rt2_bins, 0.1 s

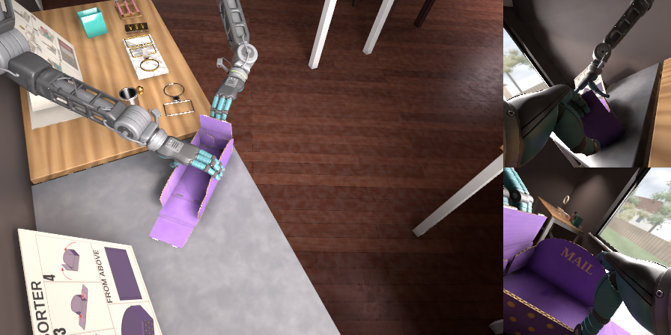R 424 -14 835, 27 22 -94, 73 59 34, 96, tips 15 -37 105, 21 130 106, 4 130 108, -13 131 105. L 284 131 855, 35 -43 -83, -53 64 -56, 56, tips 15 -11 124, 21 -83 125, 4 -82 125, -13 -83 121. Base. Camera 924 -209 1607, -46 36 -81, 53 84 7

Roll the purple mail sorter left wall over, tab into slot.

0 128 128 128 128 128 128 0 128 128 128 128 128 128 128 128 128 128 128 128 132 123 131 128 128 128 105 128 128 128 128 128 128 128 128 128 128 128 128 128 128 128
